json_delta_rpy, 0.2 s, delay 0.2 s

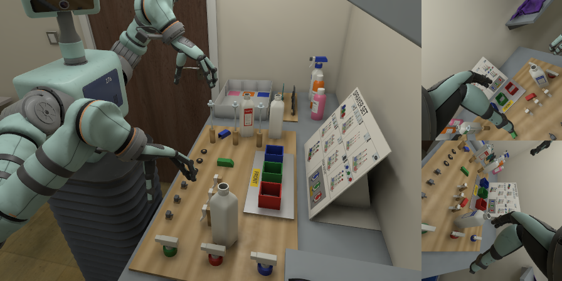R 429 -323 270, 28 -20 -94, 57 82 0, 81, tips 13 -10 103, 20 89 104, 6 90 105. L 408 -62 401, -2 -1 -100, -100 6 2, 81, tips 13 10 103, 20 -89 104, 5 -90 105. Base. Camera 635 -724 647, -24 82 -52, 97 24 -5

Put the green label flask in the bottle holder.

{"left": {"position": {"x": 42.7, "y": 25.9, "z": 12.2}, "rotation": {"roll": -2.6, "pitch": -0.7, "yaw": -7.0}}}
